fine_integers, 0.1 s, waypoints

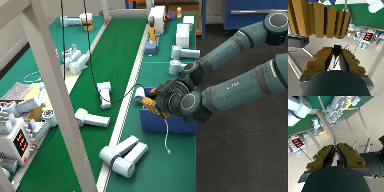R 740 -100 989, 54 81 -24, -72 59 36, 3. L 765 -96 1053, 72 -61 -34, 56 79 -24, 14. Camera 639 628 1629, 16 -78 -61, -99 -14 -8
74004,-9991,98923,-5676,18372,9460,341,76541,-9551,105269,4326,19259,-6393,1363

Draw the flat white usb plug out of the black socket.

73971,-10043,98971,-5700,18412,9418,28,76602,-9555,105227,4323,19258,-6390,720
